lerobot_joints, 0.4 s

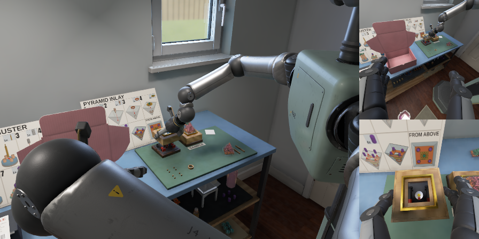R joints 72 61 -95 100 -64 -55 -100, 579 -472 114, 45 -50 -74, -73 -68 2, 96, tips 0 -59 145, 23 79 145, 0 55 147, -23 79 145. L joints 75 64 -55 89 -71 41 136, 581 236 417, 13 -86 -49, -99 -15 0, 126, tips 0 76 145, 23 -74 147, 0 -74 147, -23 -74 147. Torso joints 873. Base. Camera 377 642 750, 11 -89 -44, -99 -13 2
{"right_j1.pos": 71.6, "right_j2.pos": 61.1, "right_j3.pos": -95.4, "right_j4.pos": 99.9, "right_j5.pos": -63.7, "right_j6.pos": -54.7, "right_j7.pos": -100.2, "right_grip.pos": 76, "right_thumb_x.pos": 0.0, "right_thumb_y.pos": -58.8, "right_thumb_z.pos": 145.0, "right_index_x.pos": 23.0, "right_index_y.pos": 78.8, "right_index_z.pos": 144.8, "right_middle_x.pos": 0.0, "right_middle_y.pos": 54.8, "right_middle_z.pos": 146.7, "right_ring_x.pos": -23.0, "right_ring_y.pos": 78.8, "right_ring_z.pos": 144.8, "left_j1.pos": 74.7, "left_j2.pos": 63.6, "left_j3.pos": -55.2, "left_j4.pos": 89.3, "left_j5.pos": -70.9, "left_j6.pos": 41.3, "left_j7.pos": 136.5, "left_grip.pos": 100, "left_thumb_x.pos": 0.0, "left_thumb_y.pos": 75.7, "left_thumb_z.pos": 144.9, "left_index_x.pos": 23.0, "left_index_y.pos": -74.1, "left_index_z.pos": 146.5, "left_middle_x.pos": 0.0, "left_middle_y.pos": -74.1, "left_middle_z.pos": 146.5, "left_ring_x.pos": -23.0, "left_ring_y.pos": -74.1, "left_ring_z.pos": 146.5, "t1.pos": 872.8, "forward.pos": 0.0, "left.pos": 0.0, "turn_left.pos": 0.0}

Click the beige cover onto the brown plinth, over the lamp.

{"right_j1.pos": 70.2, "right_j2.pos": 59.6, "right_j3.pos": -96.4, "right_j4.pos": 97.2, "right_j5.pos": -60.4, "right_j6.pos": -54.6, "right_j7.pos": -102.3, "right_grip.pos": 64, "right_thumb_x.pos": 0.0, "right_thumb_y.pos": -29.0, "right_thumb_z.pos": 144.2, "right_index_x.pos": 23.0, "right_index_y.pos": 78.5, "right_index_z.pos": 144.9, "right_middle_x.pos": 0.0, "right_middle_y.pos": 10.5, "right_middle_z.pos": 139.8, "right_ring_x.pos": -23.0, "right_ring_y.pos": 78.5, "right_ring_z.pos": 144.9, "left_j1.pos": 74.7, "left_j2.pos": 63.5, "left_j3.pos": -55.2, "left_j4.pos": 89.1, "left_j5.pos": -71.0, "left_j6.pos": 41.4, "left_j7.pos": 136.4, "left_grip.pos": 100, "left_thumb_x.pos": 0.0, "left_thumb_y.pos": 75.7, "left_thumb_z.pos": 144.9, "left_index_x.pos": 23.0, "left_index_y.pos": -74.1, "left_index_z.pos": 146.5, "left_middle_x.pos": 0.0, "left_middle_y.pos": -74.1, "left_middle_z.pos": 146.5, "left_ring_x.pos": -23.0, "left_ring_y.pos": -74.1, "left_ring_z.pos": 146.5, "t1.pos": 872.8, "forward.pos": -0.2, "left.pos": 0.1, "turn_left.pos": 0.0}
